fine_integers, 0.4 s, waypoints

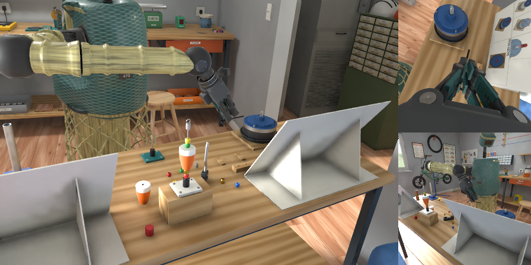R 720 137 175, 9 57 -82, 99 -14 1, 3. Camera 1502 -578 613, -72 54 -44, 58 81 5
71977,13684,17509,-20182,-17501,-6528,347

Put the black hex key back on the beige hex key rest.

71916,13741,8416,-20187,-17506,-6537,1
